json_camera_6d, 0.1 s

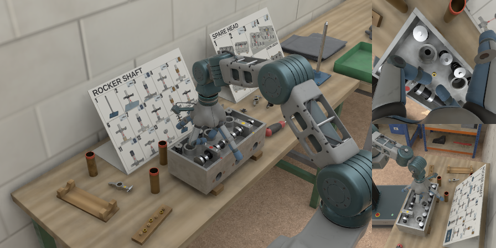R 68 64 1310, 2 82 57, 68 -43 60, 17, tips 0 -18 127, 122 0 139, 0 18 126, -123 0 139. Base. Camera 908, -1 -82 -57
{"arm": {"position": [0.068, 0.064, 1.310], "rotation": [-0.737, -0.371, 0.565, 0.676, -0.428, 0.600], "gripper": 0.017, "thumb": [0.000, -0.018, 0.127], "index": [0.122, 0.000, 0.139], "middle": [0.000, 0.018, 0.126], "ring": [-0.123, 0.000, 0.139]}, "base": [0.000, 0.000, 0.000]}

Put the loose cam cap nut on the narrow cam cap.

{"arm": {"position": [0.069, 0.063, 1.311], "rotation": [-0.737, -0.375, 0.562, 0.676, -0.428, 0.600], "gripper": 0.019, "thumb": [0.000, -0.019, 0.127], "index": [0.124, 0.000, 0.138], "middle": [0.000, 0.019, 0.127], "ring": [-0.124, 0.000, 0.138]}, "base": [0.000, 0.000, 0.000]}
